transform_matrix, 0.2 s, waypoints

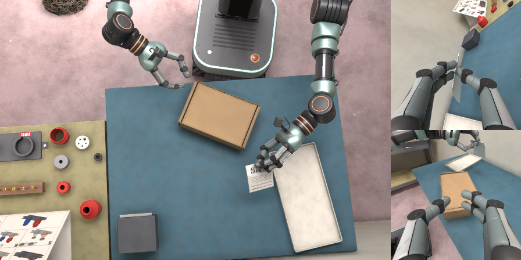R 529 -178 1034, 38 81 -45, 92 -39 6, 20, tips 0 -19 146, 12 18 147, -12 18 146. L 754 82 1050, 75 -64 -18, -48 -34 -81, 0, tips 0 7 144, 12 -6 146, -12 -7 146. Base. Camera 848 -92 2161, -15 -2 -99, -14 99 0
right matrix: 0.126 0.917 0.378 0.529 0.436 -0.393 0.809 -0.178 0.891 0.063 -0.449 1.034; gripper: 0.020; thumb: 0.000 -0.019 0.146; index: 0.012 0.018 0.147; middle: -0.012 0.018 0.146
left matrix: -0.457 -0.477 0.751 0.754 -0.694 -0.336 -0.636 0.082 0.556 -0.812 -0.177 1.050; gripper: 0.000; thumb: 0.000 0.007 0.144; index: 0.012 -0.006 0.146; middle: -0.012 -0.007 0.146
base: 0.000 0.000 0.000

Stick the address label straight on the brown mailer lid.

right matrix: 0.127 0.918 0.377 0.532 0.435 -0.393 0.810 -0.181 0.892 0.061 -0.449 1.032; index: 0.012 0.017 0.147; middle: -0.012 0.018 0.147
left matrix: -0.456 -0.478 0.751 0.757 -0.696 -0.334 -0.635 0.079 0.554 -0.812 -0.181 1.048; thumb: 0.000 -0.001 0.141; index: 0.012 0.003 0.142; middle: -0.012 -0.001 0.144
base: 0.001 -0.001 0.000
